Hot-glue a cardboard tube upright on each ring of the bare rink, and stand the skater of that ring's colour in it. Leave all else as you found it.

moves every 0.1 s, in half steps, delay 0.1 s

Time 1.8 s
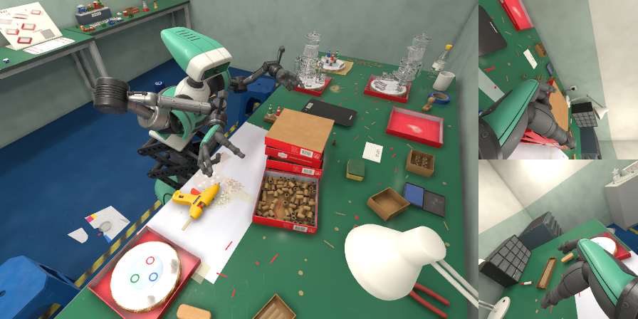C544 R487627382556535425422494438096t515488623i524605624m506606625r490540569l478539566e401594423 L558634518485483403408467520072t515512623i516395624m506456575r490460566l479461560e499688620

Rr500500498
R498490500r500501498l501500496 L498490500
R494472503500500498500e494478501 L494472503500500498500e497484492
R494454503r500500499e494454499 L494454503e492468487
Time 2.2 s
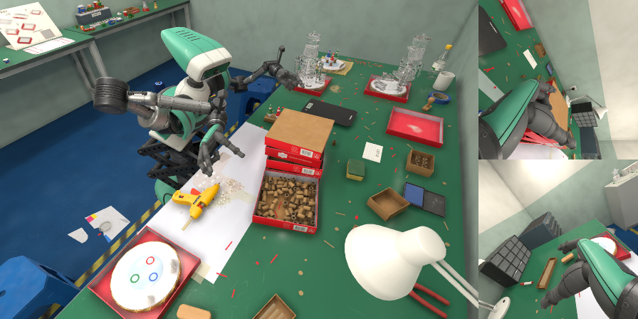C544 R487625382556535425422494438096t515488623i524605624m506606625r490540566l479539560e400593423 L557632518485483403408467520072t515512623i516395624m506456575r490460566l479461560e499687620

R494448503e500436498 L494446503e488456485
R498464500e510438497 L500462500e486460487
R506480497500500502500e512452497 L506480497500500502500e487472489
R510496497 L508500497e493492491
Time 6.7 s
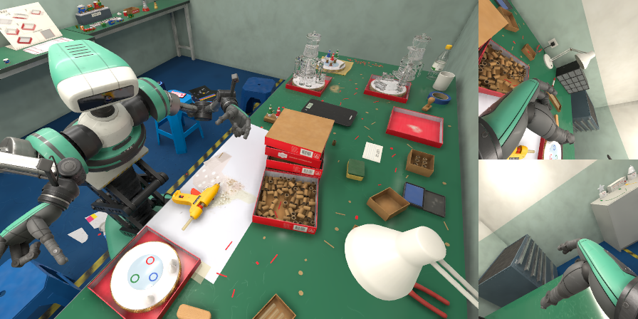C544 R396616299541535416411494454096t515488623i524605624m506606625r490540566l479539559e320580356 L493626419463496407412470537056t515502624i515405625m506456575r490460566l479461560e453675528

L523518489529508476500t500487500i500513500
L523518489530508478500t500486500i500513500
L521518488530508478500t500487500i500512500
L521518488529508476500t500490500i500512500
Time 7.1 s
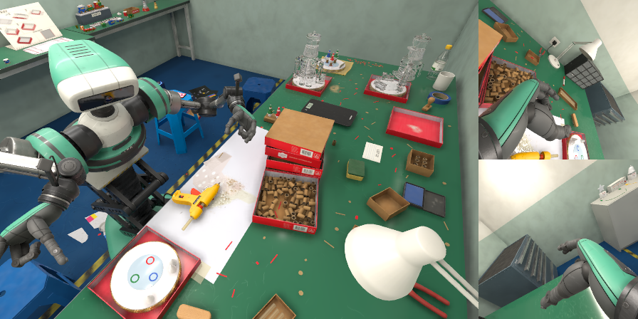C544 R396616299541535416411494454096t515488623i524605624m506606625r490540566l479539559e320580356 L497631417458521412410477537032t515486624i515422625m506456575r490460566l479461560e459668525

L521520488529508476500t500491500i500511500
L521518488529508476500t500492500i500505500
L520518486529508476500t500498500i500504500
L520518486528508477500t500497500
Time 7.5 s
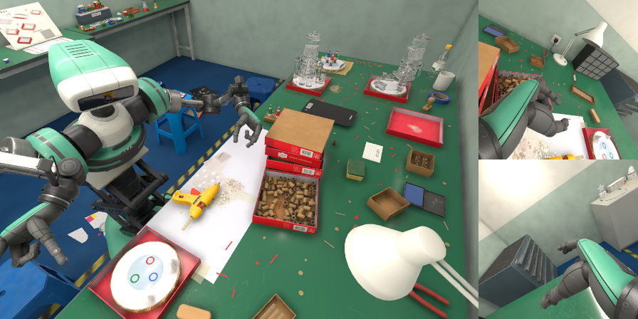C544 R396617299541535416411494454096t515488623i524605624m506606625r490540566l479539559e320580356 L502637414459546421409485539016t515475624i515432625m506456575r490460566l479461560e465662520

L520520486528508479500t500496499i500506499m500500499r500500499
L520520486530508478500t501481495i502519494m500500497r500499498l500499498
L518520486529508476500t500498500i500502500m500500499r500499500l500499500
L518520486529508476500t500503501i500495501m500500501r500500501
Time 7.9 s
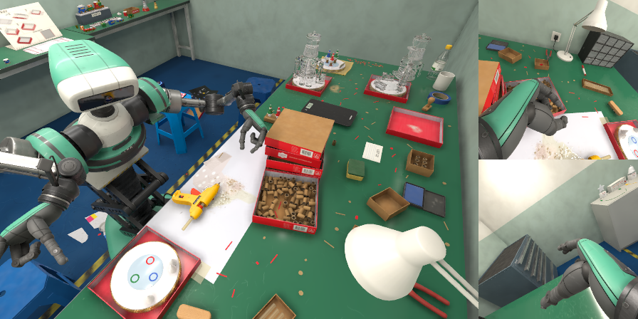C544 R396617299541535416411494454096t515488623i524605624m506606625r490540566l479539559e320580356 L506642412463567436410491542000t516465622i516444623m506456573r490460565l479461559e469658513

L518520484529508476500i498489503l500501501
L518520484529508476500
L518522484528508477500
L518522486528508477500i500499500
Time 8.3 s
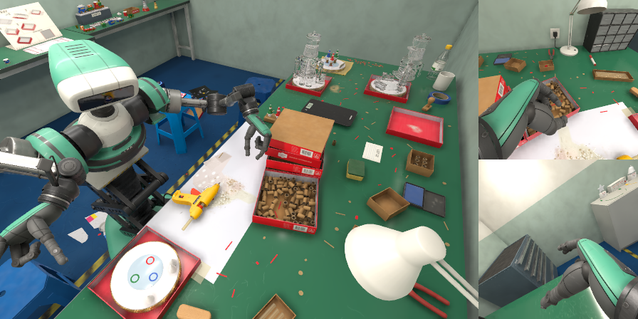C544 R396617299541535416411494454096t515488623i524605624m506606625r490540566l479539559e320580356 L511647409472584453412497547012t515472624i515435625m506456574r490460566l478461560e472654506

L518520486528508477500
L516520484529508476500
L518522484529508476500
L516524484529508476500
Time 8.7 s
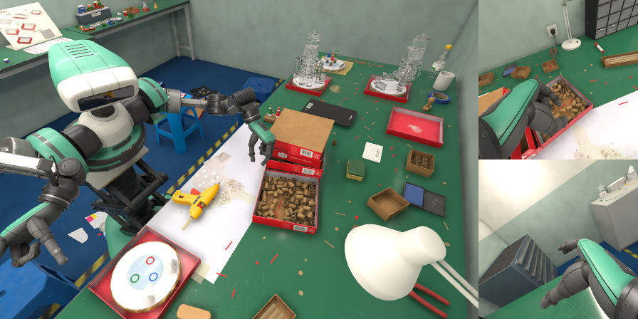C544 R396616299541535416411494454096t515488623i524605624m506606625r490540566l479539559e320580356 L515652407485595473415501552012t515473624i515434625m506456574r490460566l478461560e474651499

L516524484528508477500
L518524486528508477500
L518524484529508476500
L516524484529508476500
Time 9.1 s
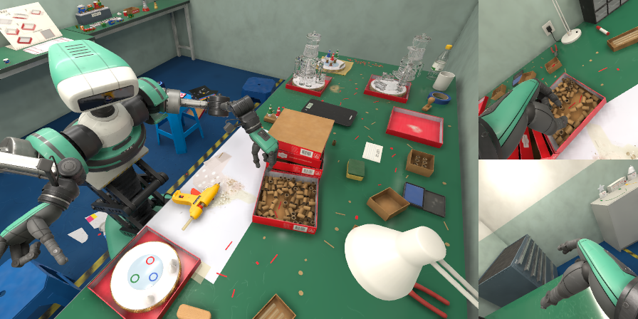C544 R396617299541535416411494454096t515488623i524605624m506606625r490540566l479539559e320580356 L519657405500600494418504558012t515473624i515434625m506456574r490460566l478461560e475648493

L516524484528508477500
L517524486528508477500
L517524486529508476500
L516526484529508476500e501488474
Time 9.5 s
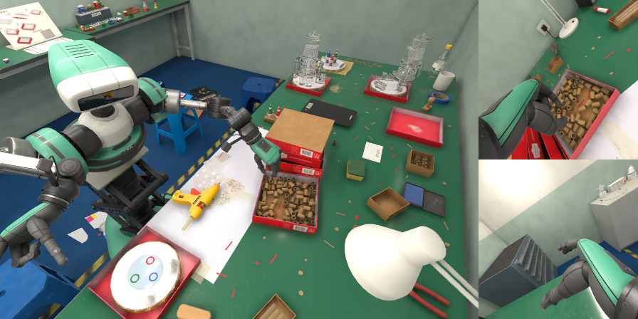C544 R396617299541535416411494454096t515488623i524605624m506606625r490540566l479539559e320580356 L524662402517598514423504563012t515473624i515434625m506456574r490460566l478461560e476647487

L518528484528508477500
L518526484528510477500
L517526486528510477500
L517526486529510476500
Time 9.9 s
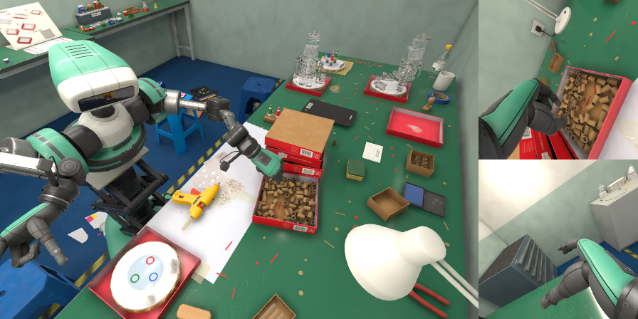C544 R396617299541535416411494454096t515488623i524605624m506606625r490540566l479539559e319581356 L528668399534589532428503569012t515473624i515434625m506456574r490460566l478461560e475645481

L517526486528508477500
L513522488522506481500
L509518491517506486500
L506510497509504491500
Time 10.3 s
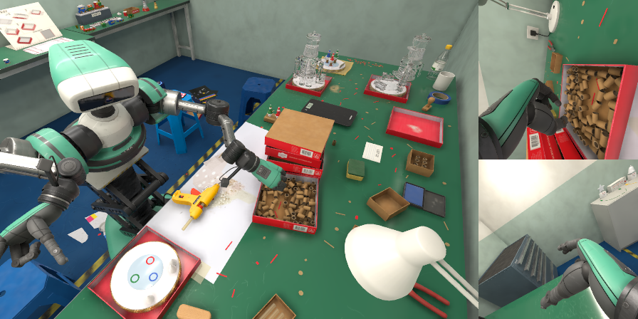C544 R396617299541535416411494454096t515488623i524605624m506606625r490540566l479539559e319581356 L532672397548576544432501573012t515473624i515434625m506456574r490460566l478461560e474646476

hold
L500500500500500500500
hold
hold
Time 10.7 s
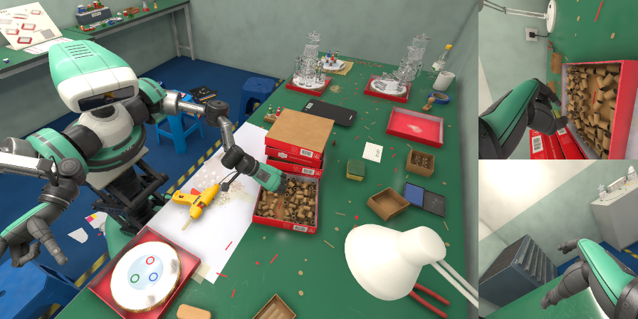C544 R396616299541535416411494454096t515488623i524605624m506606625r490540566l479539559e319581356 L532673397550573546433500574012t515473624i515434625m506456574r490460566l478461560e474646476

hold
R500504500502500500500
R500512500508498497500
R500526500515498494500e491508495
R500542502525496491500e487510493
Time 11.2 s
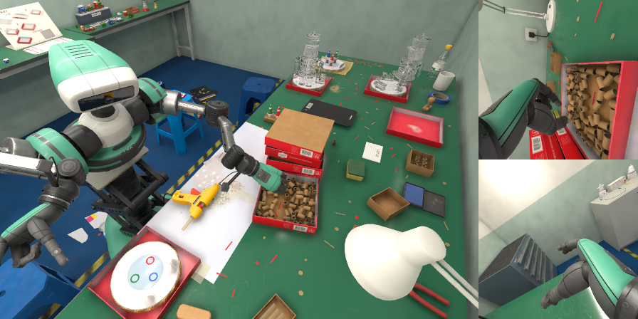C544 R396618299543537417412497453096t515488623i524605624m506606625r490540566l479539559e319582355 L532673397550573546433500574012t515473624i515434625m506456574r490460566l478461560e474646476

R505558506535494488500e481516488
R510570513542492483500e476526483
R517578524550490476500e474532481
R526584537559488471500e469538479
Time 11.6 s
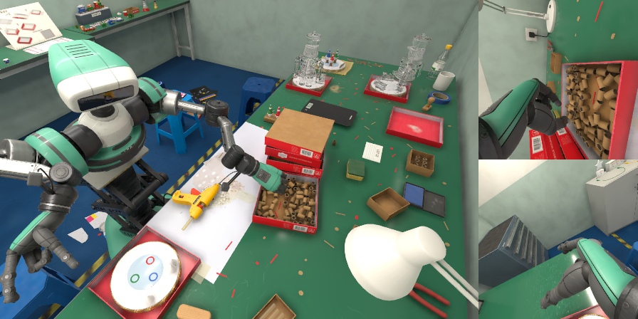C544 R398632302551552431415519451096t515488623i524605624m506606625r490540566l479539559e314586352 L532673397550573546433500574012t515473624i515434625m506456574r490460566l478461560e474646476

R536584554566484464500e469546477
R549578573572484459500e469552473
R563564591577484453500e472558469
R577544608582484446500e476566467
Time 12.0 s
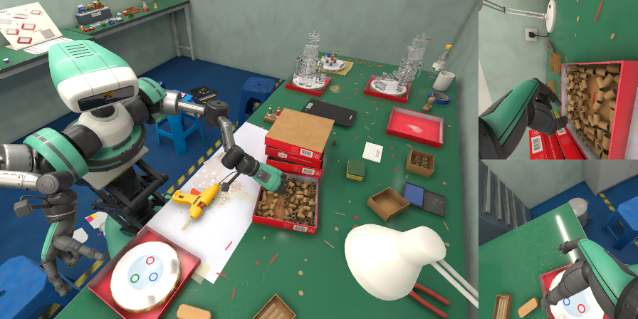C544 R408649315572560465431561462096t515488623i524605624m506606625r490540566l479539559e309596346 L532673397550573546433500574012t515473624i515434625m506456574r490460566l478461560e474646476

R584514619585484438500e478572466
R589482625591486433500e484578466
R589446625595490431500e492580465
R584416613599494430500e504584463
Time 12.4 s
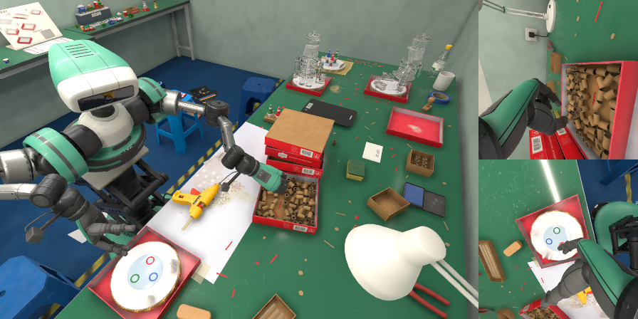C544 R426649341595530502470595508096t515488623i524605624m506606625r490540566l479539559e306611340 L532673397550573546433500574012t515473624i515434625m506456574r490460566l478461560e474646476

R575388594601500430500e512586464
R564374569603504436500e524584465
R553372544606508443500
R546380517607512453500
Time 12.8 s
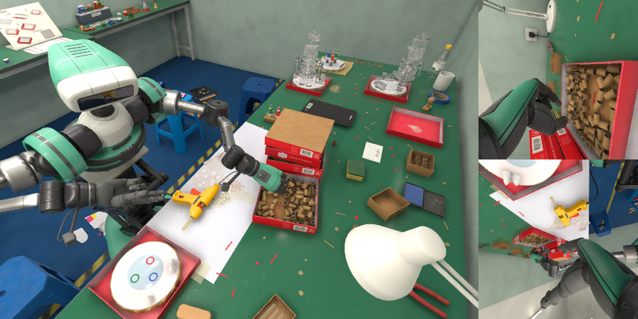C544 R441625359598479503512569571096t515488623i524605624m506606625r490540566l479539559e310628333 L532673397550573546433500574012t515473624i515434625m506456574r490460566l478461560e474646476

R544398497607514466500
R543426487607514482500
R547458487602514496500e576560477
R552490496596512511500
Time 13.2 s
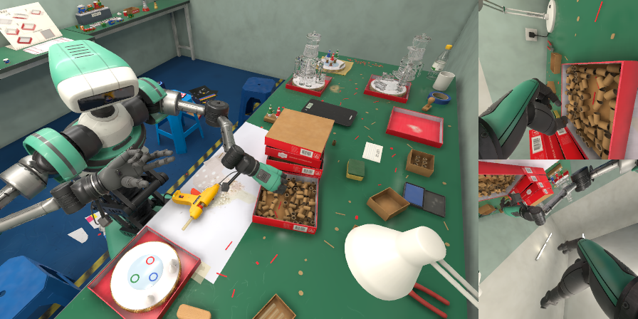C544 R450606356591469471530498595096t515488623i524605624m506606625r490540566l479539559e322642327 L532673397550573546433500574012t515473624i515434625m506456574r490460566l478461560e474646476

R558526511590508526500
R554550536581502537500e589542488
R547568559568496547500e588532494
R534580583555490556500e584522498
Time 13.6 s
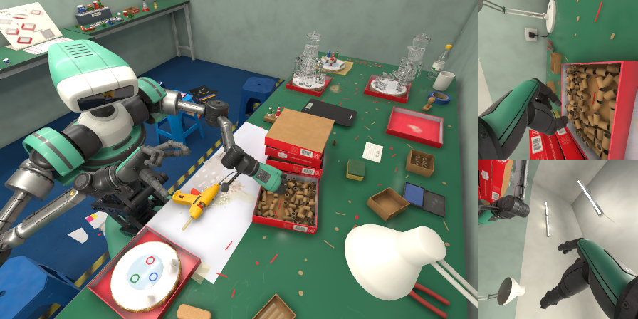C544 R461614360591510459540451577096t515488623i524605624m506606625r490540566l479539559e340650324 L532673397550573546433500574012t515473624i515434625m506456574r490460566l478461560e474646476

R517584599541486560500e581510503
R501588611531482561500e577504505
R485586612521478562500e575500507
R470580608513476559500e570496510
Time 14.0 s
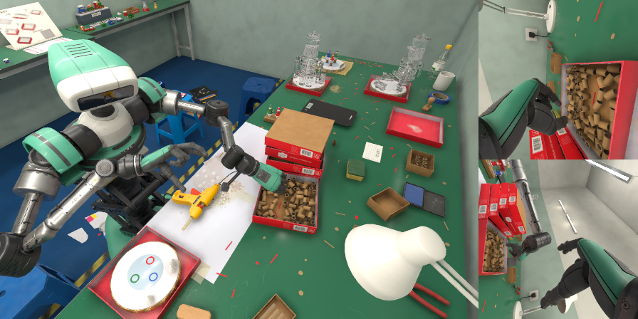C544 R464634381579556477555451568096t515488623i524605624m506606625r490540566l479539559e356651325 L532673397550573546433500574012t515473624i515434625m506456574r490460566l478461560e474646476

R457570600504476556500
R448562589500478550500
R444552577495478547500
R447544563494480539500
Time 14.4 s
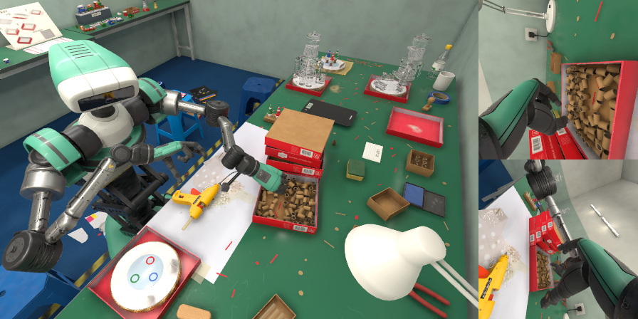C544 R454650401555583490559471576096t515488623i524605624m506606625r490540566l479539559e368650328 L532673397550573546433500574012t515473624i515434625m506456574r490460566l478461560e474646476

R453534548494482533500
R460526535493486527500
R469518524494488519500
R478512515495492513500
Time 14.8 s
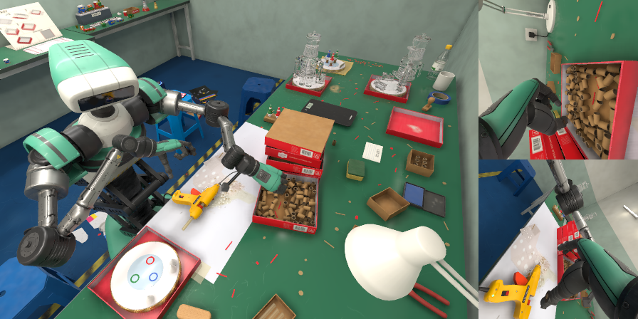C544 R444657411536593491554488583096t515488623i524605624m506606625r490540566l479539559e374648330 L532673397550573546433500574012t515473624i515434625m506456574r490460566l478461560e474646476

hold
hold
hold
hold
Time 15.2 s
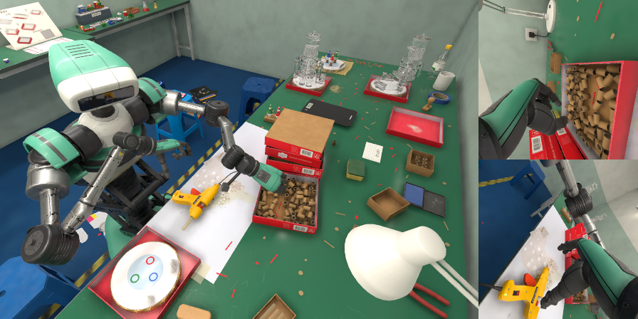C544 R442658412533594490552491585096t515488623i524605624m506606625r490540566l479539559e375648330 L532673397550573546433500574012t515473624i515434625m506456574r490460566l478461560e474646476

R517510490
R536520480
R555532468
R564538462e496516502
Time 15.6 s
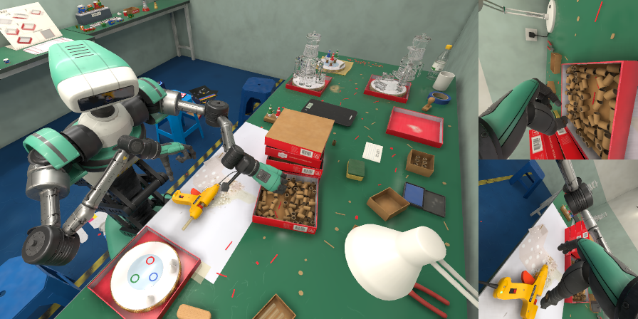C544 R448662408532594490552491585096t515488623i524605624m506606625r490540566l479539559e375651330 L532673397550573546433500574012t515473624i515434625m506456574r490460566l478461560e474646476

R560536465502500498500e496514502
R545526473
R524514485
R507504495
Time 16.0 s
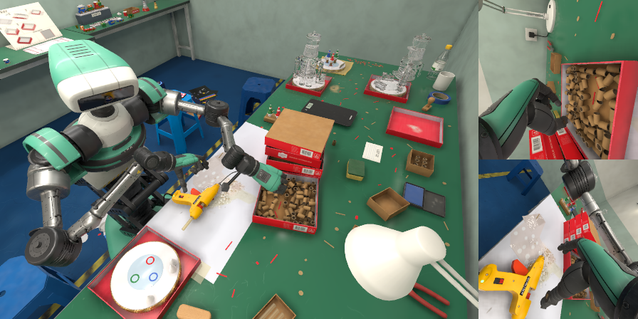C544 R458668402533594491552490585096t515488623i524605624m506606625r490540566l479539559e374653331 L532673397550573546433500574012t515473624i515434625m506456574r490460566l478461560e474646476

R500500500
hold
hold
hold
R496508498501500508500t500505501i500495501m500495500 L496510500
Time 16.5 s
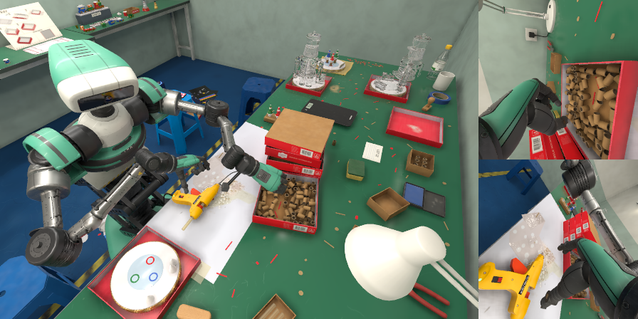C544 R458668402533594491552490585096t515488623i524605624m506606625r490540566l479539559e374653331 L532673397550573546433500574012t515473624i515434625m506456574r490460566l478461560e474646476

R490520499504498518500 L494522501
R486534498507496527500t500504501m500495500 L492536501
R484542498508494533500t500505501i500497500m500499500 L494542501502498500500
R483550496508494533500t500501500i500499500m500499500 L494546501
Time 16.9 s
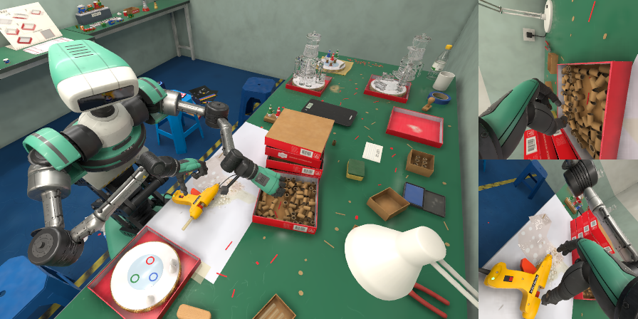C544 R455674402517598496551495586092t515493624i524600625m506601625r490540566l479539559e375655332 L531680397550573546432500574012t515473624i515434625m506456574r490460566l478461560e474649476

R484556498508494531500i500501500 L496546500
R488558497505498522500 L498540500
R494552499501500512500i500501500 L498530500e498506502
R498532500500500504500 L498514500
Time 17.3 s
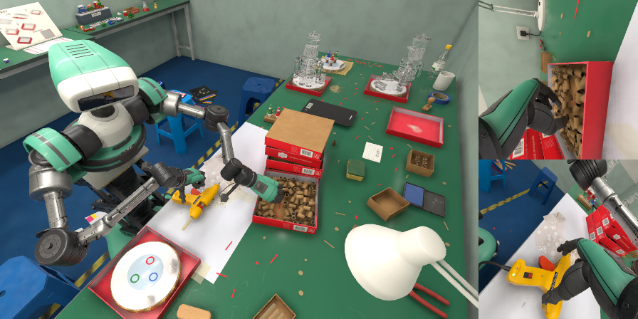C544 R452686402500600500550500587092t515494624i524601625m506601625r490540566l479539559e376659333 L531688397550573547432500573012t515473624i515434625m506456574r490460566l478461560e473652476

hold
L500500500
hold
R500500500
R500502500 L500502500
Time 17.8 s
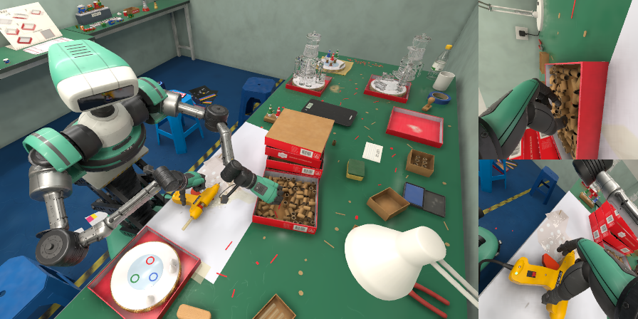C544 R452687402500600500550500587092t515494624i524601625m506601625r490540566l479539559e375659334 L531689397550573547432500573012t515473624i515434625m506456574r490460566l478461560e473652476

R500506500 L500508500
R500508502 L500512500498500500500
R500510502 L500512498
R500510502 L502510500
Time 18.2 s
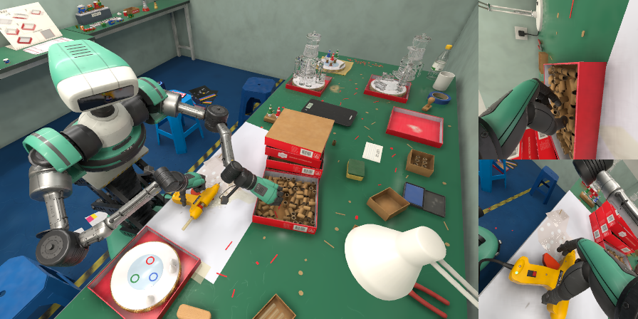C544 R452689402500600500550500587092t515494624i524601625m506601625r490540566l479539559e375660334 L531691397550573546432500573012t515473624i515434625m506456574r490460566l478461560e473653476

R500510500 L500510500
R500510500 L500512500
R500510500500498500500 L500512500
R498510500 L500510500
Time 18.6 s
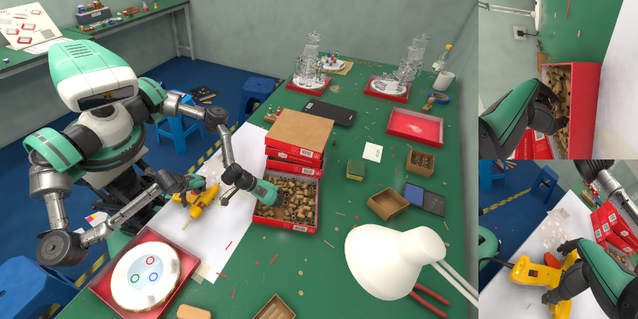C544 R452691402500600500550500587092t515494624i524601625m506601625r490540566l479539559e375661334 L531693397550573546432500573012t515473624i515434625m506456574r490460566l478461560e472654476

R498510500 L500510500
R500510500 L500512500
R500510500 L498512500
R500508500 L498512500
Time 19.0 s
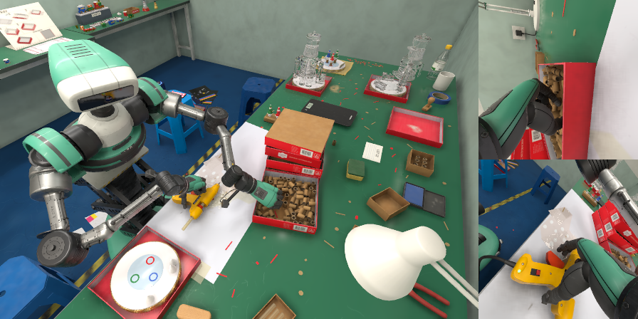C544 R452693402500600500549500587092t515494624i524601625m506601625r490540566l479539559e374662334 L531696397550573546432500573012t515473624i515434625m506456574r490460566l478461560e472655476

R500508500 L498510500
R500510500 L500512502
R500498500 L500498500
hold
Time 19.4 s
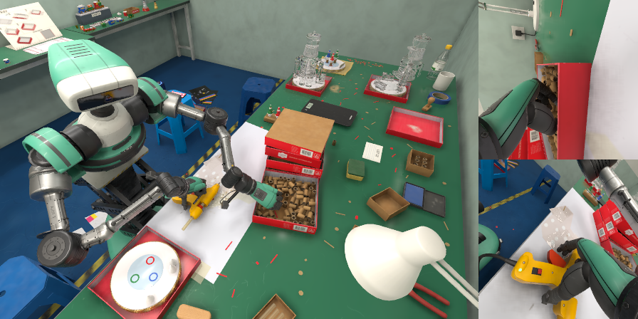C544 R452695402500600500549500587092t515494624i524601625m506601625r490540566l479539559e374663334 L531697397550573546432501573012t515473624i515434625m506456574r490460566l478461560e472656476

hold
L500500502
hold
hold
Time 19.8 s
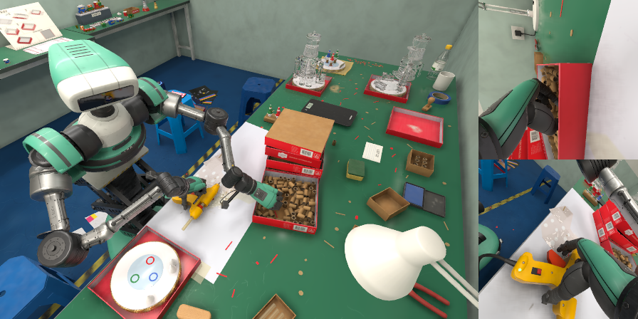C544 R452694402500600500549500587092t515494624i524601625m506601625r490540566l479539559e374662334 L531697397550573546432500573012t515473624i515434625m506456574r490460566l478461560e472656476

L500500500
Rt500506500i500495500m500495500 Lt500495500i500504500
hold
R500498500t500506500i500495500m500495500 Lt500495500
Rt500506500i500496500m500495500 Lt500496500i501504500
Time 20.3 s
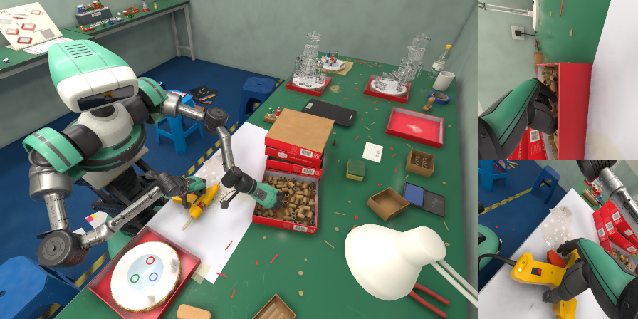C544 R452694402500600500549500587082t515499624i524596625m506597625r490540566l479539559e374662334 L531697397550573546432500573007t515469624i515438625m506456574r490460566l478461560e472656476

Rt500506500i500495500m500495500 Lt500496500i501504500
Rt500506500i500495500m500495500 Lt500501500i500502500
Rt500501500i500495500m500495500 Lt500496499i500504499m500500499r500500499
Ri500495500m500501500 Lt501491497i501509497m500500497r500500497l501499498
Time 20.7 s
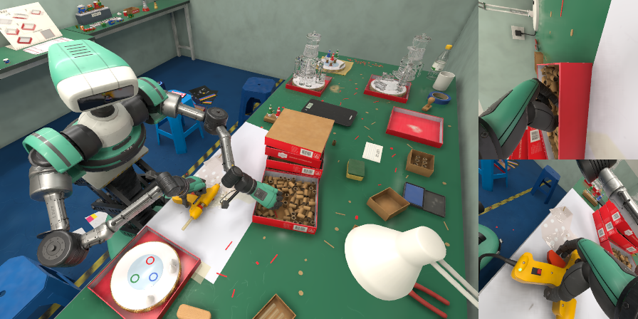C544 R452694402500600500549500587072t515504624i524590625m507592625r490540566l479539559e374662334 L531696397550573546432500573005t515468625i515439626m506456574r490460566l478461560e472656476

Rt500502500i501500500m499500500 Lt501487496i502512496l501499497
Rt500508500i500499500m500498500r500500499 Lm500500497r500500497
Rt500514500i500497500m500494500r500500497l500500497 Lt501488496i502512496m500500497r500500497l501500497
Rt500515500i499494501m500493500l501500497 Lm500500497r500500497
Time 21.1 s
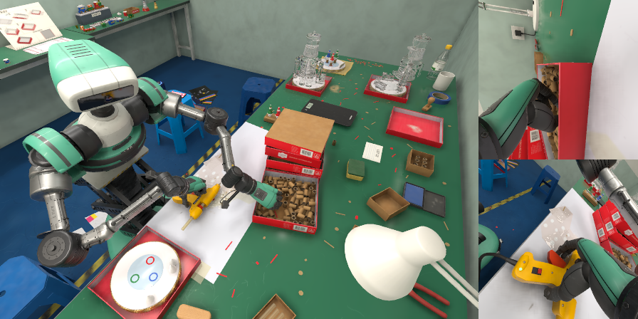C544 R452694402500600500549500587070t515505624i524590625m506591625r490540566l479539559e374662334 L531696397550573546432500573003t515466624i516440625m506456571r490460563l479460557e472656476

R500502502i499492501r500500497 Lm500500497r500500497l500500498
R500506502502502500500t501513499i499488500m499495499r500500497l501501498 Lm500500497r500500497l500500498
R500508502l500500498 Lt502491498i502510497m500500497l500500498
Ri500489500r500500497l500500498 Lt501495499i501507498m500500497r500499497l500499498
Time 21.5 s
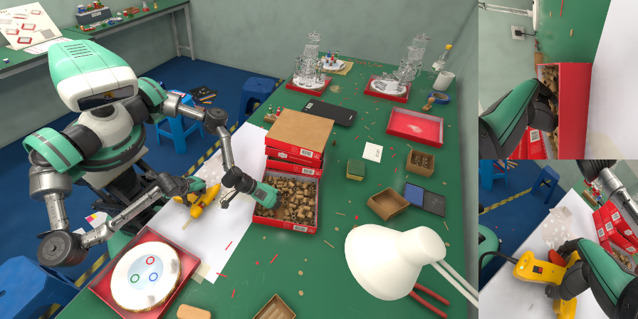C544 R452694402500600501550499587066t514507624i523590626m506587625r490540562l479540556e374663334 L531696397550573546432500573002t515465624i516440625m506456568r490460560l479460554e472656476

Rt502514500i500491500m500497500r500500497l500500498 Lt501496499i501505498m500500497r500499499
Lt501494498i501507498r500498499l500499499
Rr500501497l500501498 Lt501492498i501508498l500499499
Lt501491497i501509497r500499499
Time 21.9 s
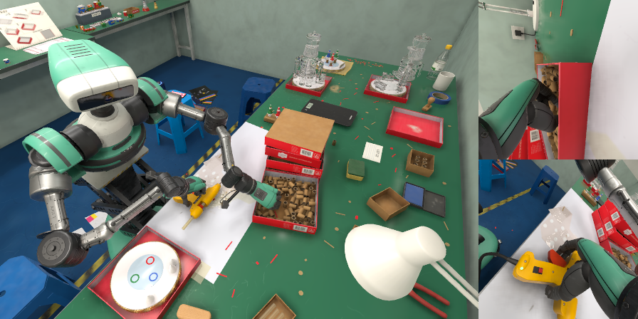C544 R452695402500600501550499587066t514507624i524589625m506587625r490540559l479540553e374663334 L531696397550573546432500573003t515466624i516439625m506456564r490459558l478459552e472656476

Lt502490497i502511497m500499499r499499499l500499499
Rt503514499r500501499l500501499 Lt502489496i502512496
Lt502488496r500499499
R498496500 L500488500i502512496m500500499r500499499
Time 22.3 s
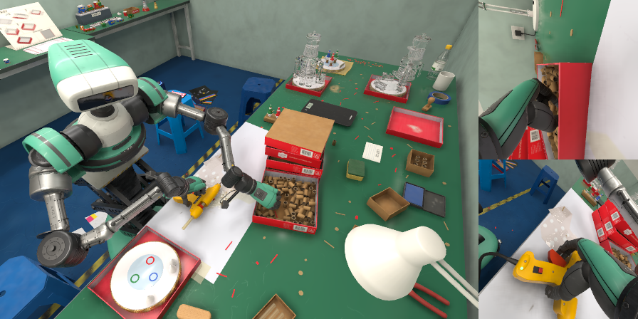C544 R452695402501600500550499587066t514507624i524589625m507587625r490541557l478541552e374663334 L531696397550573546432500573003t515465624i516440625m506455563r490458557l478458551e472656476

R498478500r499501499 L500464500
R498454496498500500500 L496436498498500500500t501490498i502510497
R495430491496498500500 L485418496494500503500t501494499i501506498
R485424478494498501500 L468424488487498510500t500496499i500505498m500500501r500500501
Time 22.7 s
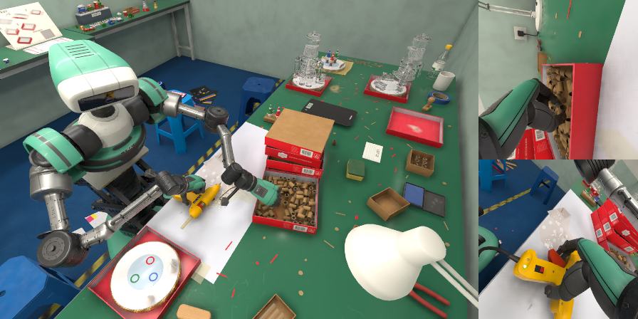C544 R452689401500600500550500587066t516508624i524590625m506587625r490542556l478542551e375660333 L530688397550574545432501574003t516466624i516440625m507455563r490457556l478458551e473652476

R477432460490496501500 L449446478478494517500m500501502l501501501
R469450441484496502500 L434468469472492519500m500501503r500501502e500496496
R464464430480494502500 L430480468470492522500t501494498i501505499l501501502e500502496
R461472426480494502500 L430484468470492522500
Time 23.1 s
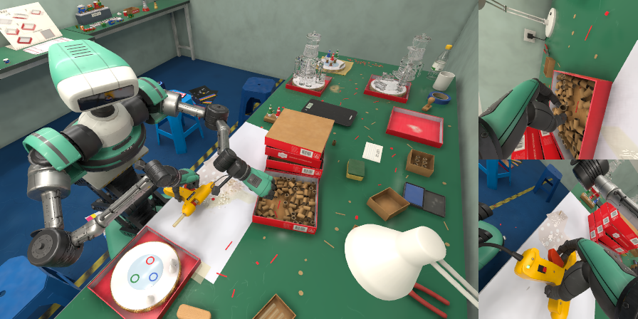C544 R447676392499600491547508588066t516508624i524590625m506587625r490542556l478542551e371653330 L519678391539585534429505570004t515466624i516440625m507456565r490458558l479459552e473651476

R459476426480494502500 L430488470470492522500
R459476424478494503500e456470481 L430486470470492522500
R459476424478494503500e456468483 L428486470470492522500
R459476424478492503500 L428486470470492522500t500496499
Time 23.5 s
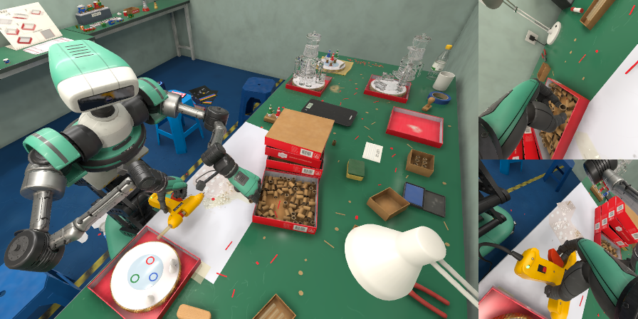C544 R438671375499597477543521588065t516508624i524590625m506587625r490542556l478542551e362647326 L504676384524596516424508565003t516466624i516439625m507456565r490458558l479459553e472654475

R459478424478492503500 L430490470470492522500
R459478424478494503500t500513500i499490500r500501500l500500499 L432488470468492522500
R459476426478494503500 L430488470468494522500
R459476426478494503500 L428488470470494522500
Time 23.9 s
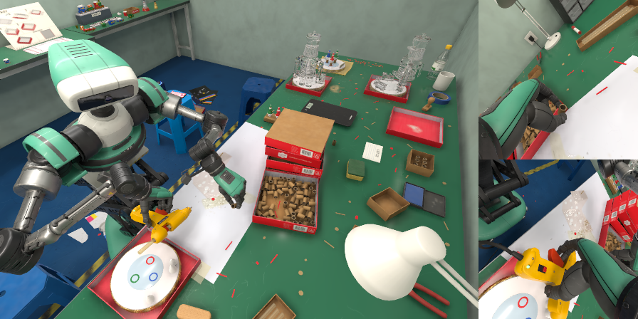C544 R430667359499593463539535586065t516508624i524590625m506587625r490542556l478542551e352643324 L489673377508600495419510558003t516466624i516439625m507456565r490458558l479459553e470660473

R461476424480494502500 L430488470470492522500e489524491
R461478424480494500500 L430488470470492522500e489524491
R459478424478494503500 L430490470470492522500
R459476426478494503500 L430490472470494522500
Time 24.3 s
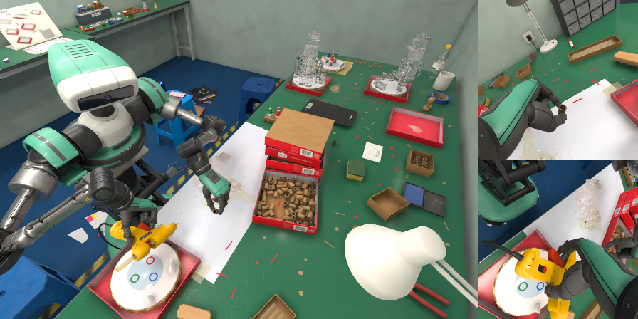C544 R421662343500587450534547581065t516508625i524590625m506587625r490543556l478542551e343640323 L473671370494596474415509552003t516466624i516439625m507456565r490458558l479459553e467665471

R459476426478494503500 L430490470470494522500
R459478426478494503500 L428490470470492522500
R459478424478494503500 L428492470468492522500
R459476424478494501500 L428492470468492522500
